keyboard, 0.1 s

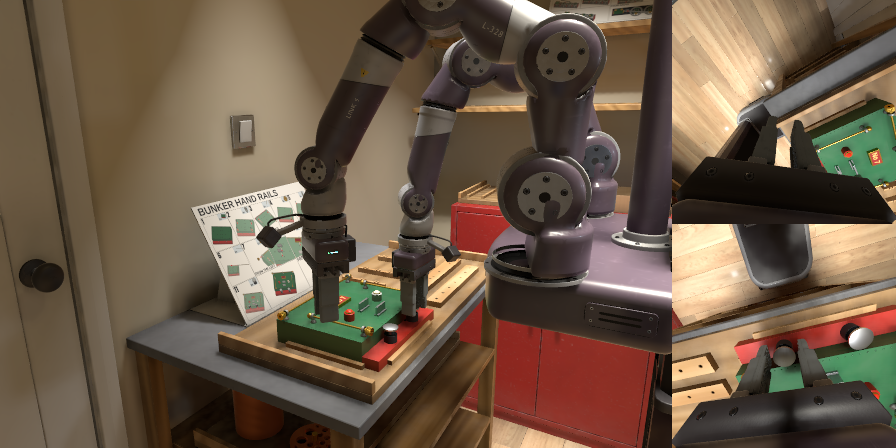R 152 416 949, 0 100 0, -60 0 -80, 39. L -23 314 710, 0 100 0, -29 0 96, 22. Base. Camera 494, -1 24 97, 100 3 0

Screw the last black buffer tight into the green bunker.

R> d4 f1 s1 q2
